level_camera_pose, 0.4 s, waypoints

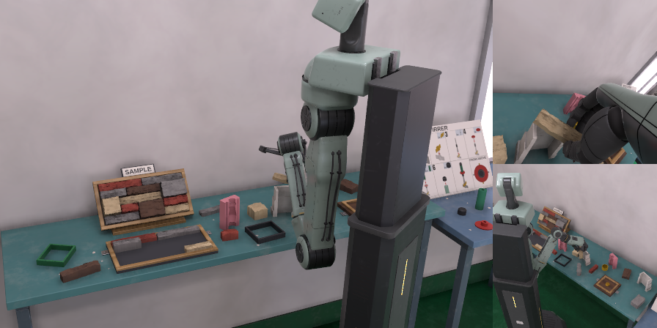R 184 836 1841, -1 97 25, 42 -22 88, 22, tips 19 35 149, 31 76 150, 8 76 149, -14 51 67. Base. Camera 1802, 1 39 92, 100 -2 0
R546709710499597525542478588022t500500500i500500500m500500500r500500500 B500500500

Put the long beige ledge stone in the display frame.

R512709698488597523520480596008t502523493i498488496m499490496
